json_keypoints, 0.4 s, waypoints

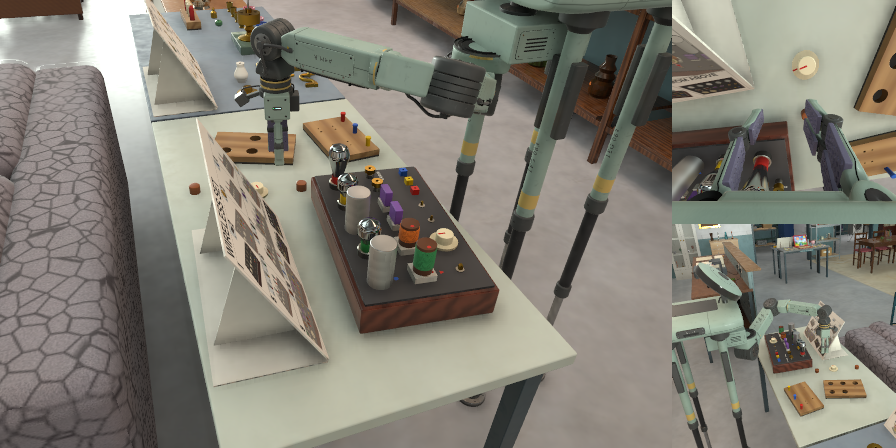R 703 -11 139, -1 0 -100, -22 -97 0, 52. Base. Camera 960 1015 727, -29 -75 -60, -94 34 3
{"arm": {"points": [703.7, -11.1, 259.5, 710.7, 24.1, 139.4, 694.4, -46.4, 139.6]}, "base": [0.0, 0.0, 0.000]}

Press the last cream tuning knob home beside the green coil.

{"arm": {"points": [743.9, -66.6, 188.5, 752.2, -31.9, 68.3, 735.9, -102.4, 68.6]}, "base": [0.0, 0.2, 0.000]}
